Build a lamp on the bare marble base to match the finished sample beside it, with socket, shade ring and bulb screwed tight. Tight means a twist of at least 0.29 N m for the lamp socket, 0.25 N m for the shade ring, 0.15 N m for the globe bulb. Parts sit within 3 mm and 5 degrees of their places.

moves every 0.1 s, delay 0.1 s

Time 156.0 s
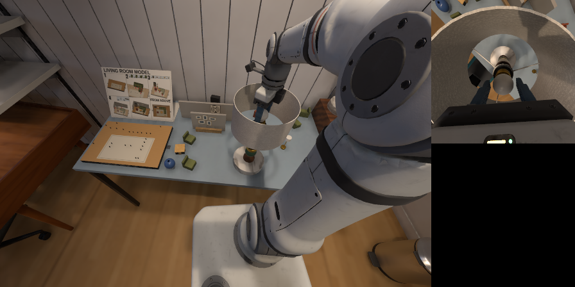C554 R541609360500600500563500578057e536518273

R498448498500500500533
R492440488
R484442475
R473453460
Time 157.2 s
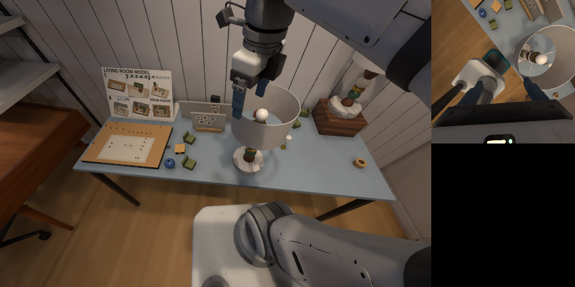C554 R518569326500600500562500578090e544523238

hold
hold
hold
hold
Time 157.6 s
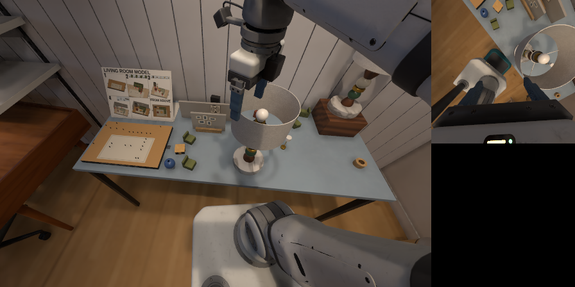C554 R518569325500600500562500578090e545524237

hold
hold
hold
hold
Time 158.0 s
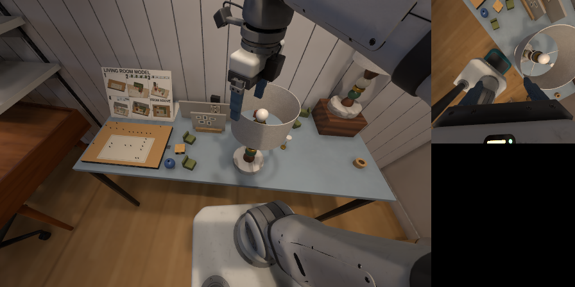C554 R518569325500600500562500578090e545524237

hold
hold
hold
hold
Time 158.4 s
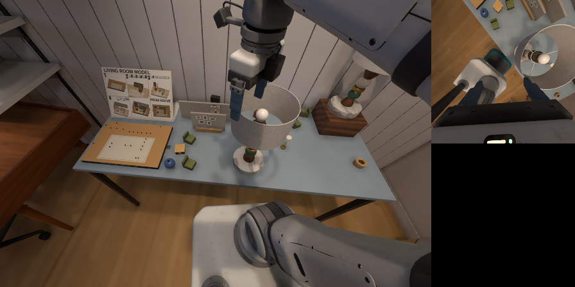C554 R518569325500600500562500578090e545524237

done
